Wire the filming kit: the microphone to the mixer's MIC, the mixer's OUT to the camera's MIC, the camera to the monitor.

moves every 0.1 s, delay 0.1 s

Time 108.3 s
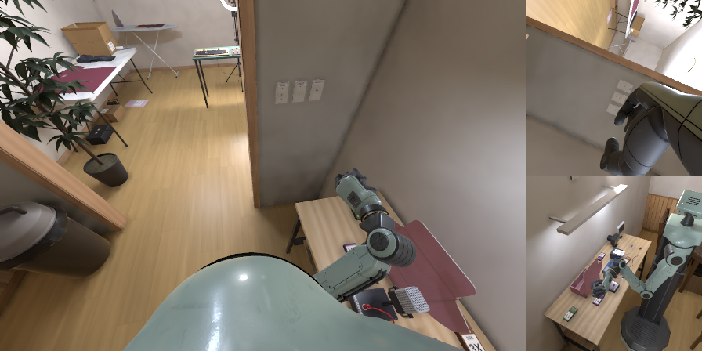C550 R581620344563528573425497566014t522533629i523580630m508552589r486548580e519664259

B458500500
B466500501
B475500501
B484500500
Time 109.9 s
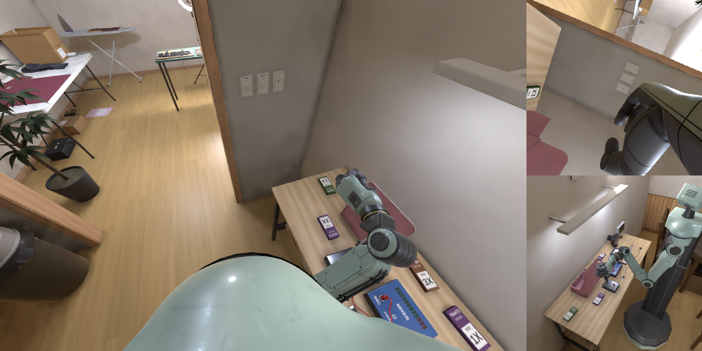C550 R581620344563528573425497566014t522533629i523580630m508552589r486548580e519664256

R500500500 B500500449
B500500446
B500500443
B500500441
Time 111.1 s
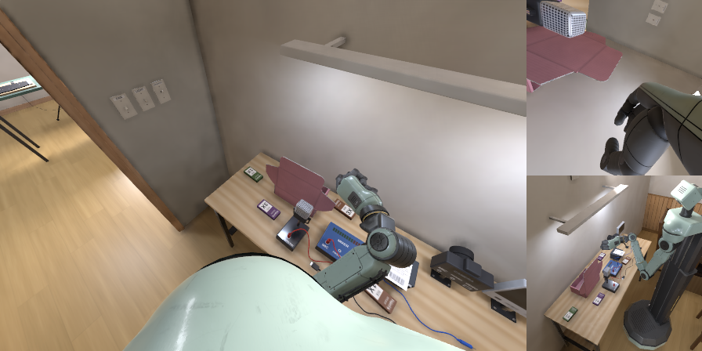C550 R581620344563528572425497566014t522533629i523580630m508552589r486548580e518664256

B500500430
B500500430
B500500431
B500500432
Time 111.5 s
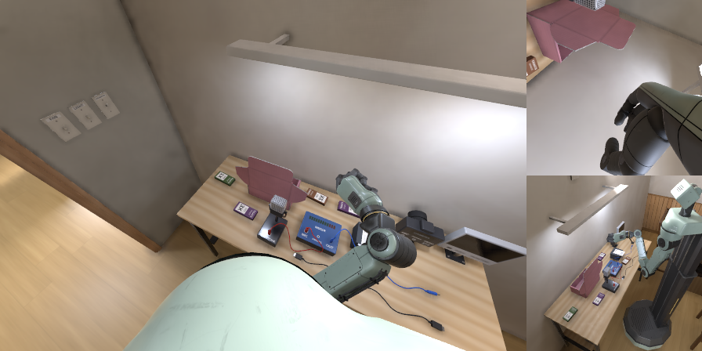C550 R581620344563528572425497566014t522533629i523580630m508552589r486548580e518664256

B500500434
B500500436
B500500438
B500500440
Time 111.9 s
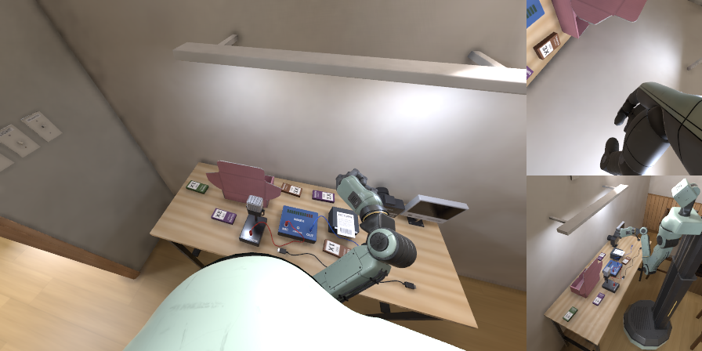C550 R581620344563528572425497566014t522533629i523580630m508552589r486548580e518664256

B500500443
B500500446
B500500449
B500500452
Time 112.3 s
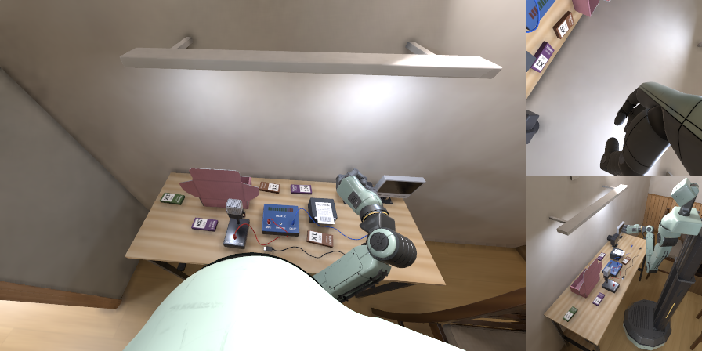C550 R581620344563528572425497566014t522533629i523580630m508552589r486548580e519664256

B500500456
B500500460
R499500501 B500500465
B500500469
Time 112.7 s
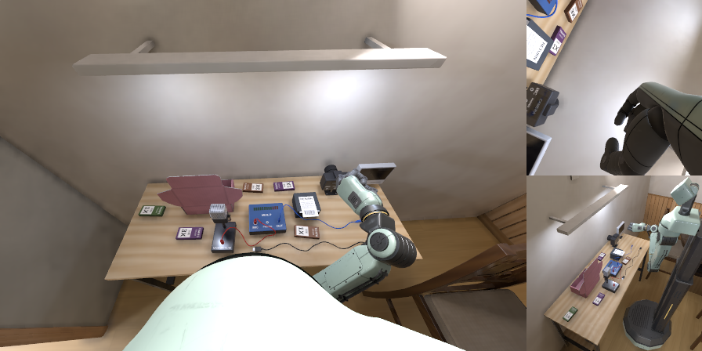C550 R581620344563528572425497566014t522533629i523580630m508552589r486548580e519664256

B500500473
B500500478
B500500483
R499500500500499500500 B500500487
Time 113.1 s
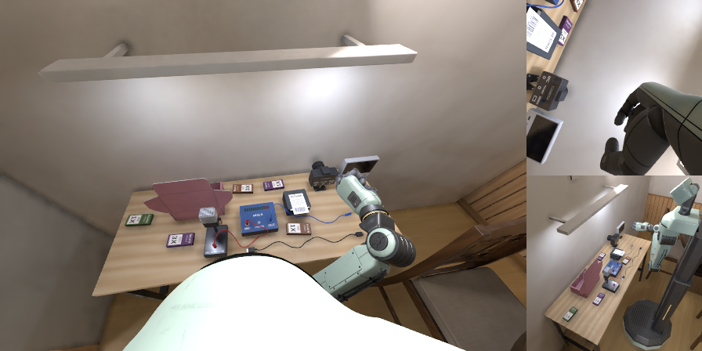C550 R581620344563528572425497566014t522533629i523580630m508552589r486548580e519664256

B500500492
hold
hold
hold
R500502501501502502500
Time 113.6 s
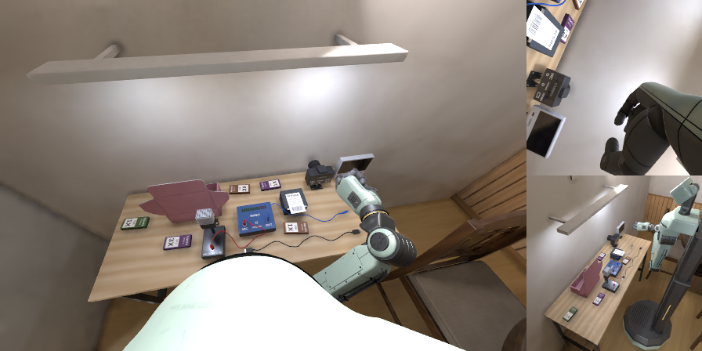C550 R581620344562528573425497566014t522533629i523580630m508552589r486548580e519664256

R501505502502506504500
R501509503504510507500
R501511505507514510500
R502514506509518513500
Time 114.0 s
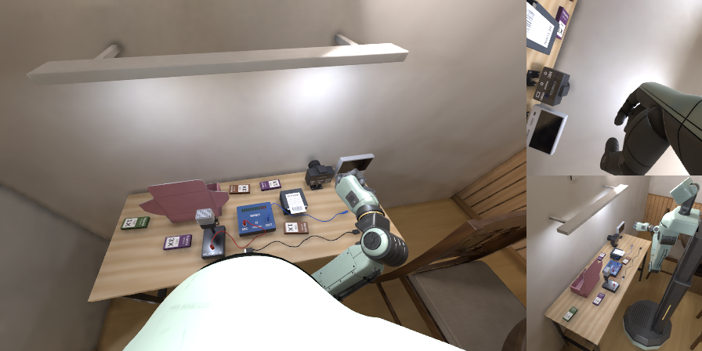C550 R581622345567530568431490572014t522533629i523580630m508552589r486548580e515665254

R504517507510520515500
R504518507510521515500
R505518506510520515500
R505517505510518513500
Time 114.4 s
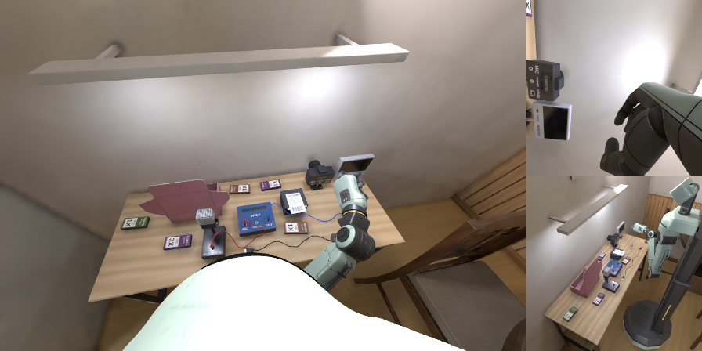C550 R584629347577538552459467585014t522533629i523580630m508552589r486548580e503667249

R504516505509516511500
R504514505508514510500
R504513504508513510500
R504513504508512509500
